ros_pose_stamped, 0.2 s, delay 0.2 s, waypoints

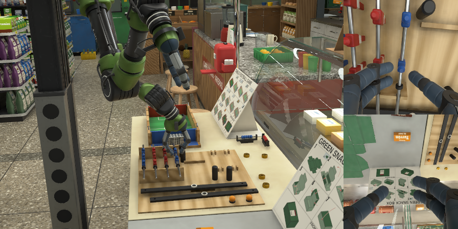R 345 -665 1306, 35 2 -94, -6 100 0, 36, tips 0 -27 145, 12 26 147, -12 26 147. L 361 -162 903, -1 0 -100, 100 -1 -1, 22, tips 0 20 146, 12 -19 146, -12 -19 146. Base. Camera 234 -1723 1559, 7 95 -31, 100 -8 -4
right_pose: {position: {x: 0.3452, y: -0.6648, z: 1.3056}, orientation: {x: -0.030, y: 0.984, z: 0.006, w: 0.176}}
right_gripper: {position: 0.0356}
right_thumb: {thumb_x: 0.0000, thumb_y: -0.0267, thumb_z: 0.1453}
right_index: {index_x: 0.0115, index_y: 0.0260, index_z: 0.1466}
right_middle: {middle_x: -0.0115, middle_y: 0.0260, middle_z: 0.1466}
left_pose: {position: {x: 0.3613, y: -0.1616, z: 0.9031}, orientation: {x: -0.712, y: -0.702, z: 0.001, w: 0.004}}
left_gripper: {position: 0.0221}
left_thumb: {thumb_x: 0.0000, thumb_y: 0.0204, thumb_z: 0.1457}
left_index: {index_x: 0.0115, index_y: -0.0192, index_z: 0.1464}
left_middle: {middle_x: -0.0115, middle_y: -0.0185, middle_z: 0.1465}
base: {forward: 0.0000, left: 0.0000, turn_left: 0.000}

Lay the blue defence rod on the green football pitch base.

right_pose: {position: {x: 0.3451, y: -0.6648, z: 1.3056}, orientation: {x: -0.026, y: 0.984, z: 0.004, w: 0.174}}
right_gripper: {position: 0.0354}
right_thumb: {thumb_x: 0.0000, thumb_y: -0.0270, thumb_z: 0.1453}
right_index: {index_x: 0.0115, index_y: 0.0260, index_z: 0.1471}
right_middle: {middle_x: -0.0115, middle_y: 0.0260, middle_z: 0.1471}
left_pose: {position: {x: 0.3625, y: -0.1621, z: 0.8678}, orientation: {x: -0.709, y: -0.705, z: 0.000, w: 0.000}}
left_gripper: {position: 0.0103}
left_thumb: {thumb_x: 0.0000, thumb_y: 0.0133, thumb_z: 0.1458}
left_index: {index_x: 0.0115, index_y: -0.0142, index_z: 0.1464}
left_middle: {middle_x: -0.0115, middle_y: -0.0136, middle_z: 0.1465}
